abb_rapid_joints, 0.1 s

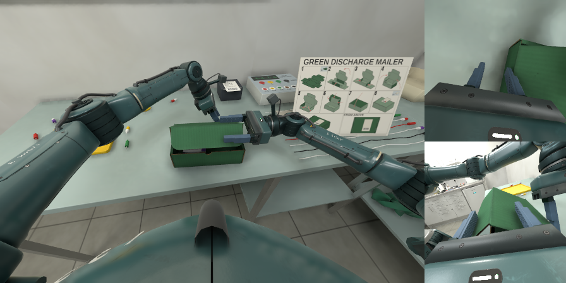R joints 53 46 -64 95 -25 51 -88, 452 -41 144, -8 100 -1, 100 8 -3, 83. L joints 81 7 -76 49 94 -75 133, 606 -23 68, 4 -44 -90, -100 -8 -1, 45. Torso joints 360. Base. Head 0 46. Camera 110 0 439, 70 0 -72, 0 -100 0
T_ROB_R: MoveAbsJ [53.0,46.3,-64.1,95.2,-25.1,51.2,-88.4], vmax, fine, tool0;
T_ROB_R: g_MoveTo 82.8;
T_ROB_L: MoveAbsJ [80.9,7.3,-76.3,49.5,93.5,-74.7,133.4], vmax, fine, tool0;
T_ROB_L: g_MoveTo 44.7;
Set_torso [360.3];
Set_base [0.0,0.0,0.0];
Set_head [-0.1,45.9];

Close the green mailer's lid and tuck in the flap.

T_ROB_R: MoveAbsJ [51.4,44.4,-62.1,92.7,-27.3,52.8,-96.2], vmax, fine, tool0;
T_ROB_R: g_MoveTo 69.4;
T_ROB_L: MoveAbsJ [80.9,7.3,-76.3,49.3,93.5,-74.7,133.3], vmax, fine, tool0;
T_ROB_L: g_MoveTo 44.8;
Set_base [0.1,0.0,0.0];
